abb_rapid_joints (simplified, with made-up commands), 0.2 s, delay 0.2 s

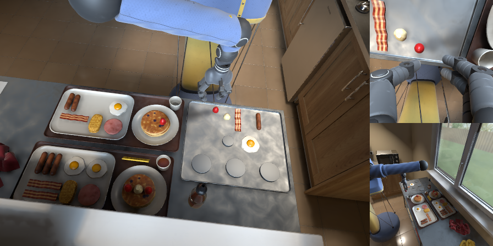R joints 98 21 -117 133 -69 -10 -71, 475 -52 104, -1 -4 -100, 0 -100 4, 43, tips 0 -33 177, 15 31 179, -15 32 179. Torso joints 750. Base. Camera 1116 -227 938, -51 6 -86, -1 100 7
MoveAbsJ [97.7,21.0,-116.8,133.2,-69.4,-9.7,-71.0], v10, fine, tool0;
g_MoveTo 42.5;
Set_thumb [0.0,-33.4,176.7];
Set_index [15.2,31.3,178.5];
Set_middle [-15.2,31.9,178.7];
Set_torso [750.4];
Set_base [0.0,0.0,0.0];

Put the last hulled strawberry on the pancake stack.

MoveAbsJ [96.2,18.1,-115.7,131.5,-69.0,-10.5,-69.9], v60, fine, tool0;
Set_thumb [0.0,-33.5,176.9];
Set_index [15.2,31.4,178.5];
Set_middle [-15.2,32.0,178.6];
